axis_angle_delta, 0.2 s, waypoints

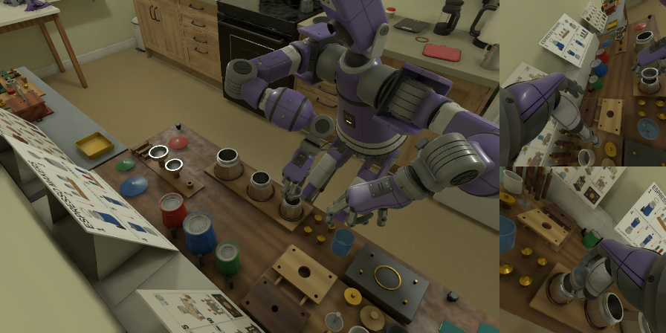R 382 90 114, 5 -5 -100, 98 21 4, 41, tips 16 17 124, 24 73 125, 6 73 125, -10 43 55. L 457 340 302, 0 0 -100, -77 64 0, 90, tips 15 6 125, 24 -99 126, 6 -99 126, -10 -40 66. Base. Camera 865 512 832, -42 -58 -70, -81 59 0

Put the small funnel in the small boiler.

right position: 0.0 0.0 -1.8; rotation: 0.96 -0.25 0.14 0.1; gripper: 2.6; thumb: 0.0 1.1 -0.1; index: -0.1 -0.6 -0.1; middle: 0.0 -0.6 -0.2; ring: 0.0 0.0 0.0
left position: 0.0 0.0 0.0; gripper: 9.0; thumb: 0.0 0.0 0.0; middle: 0.0 0.0 0.0; ring: 0.0 0.0 -0.1
base: 0.0 0.0 0.0
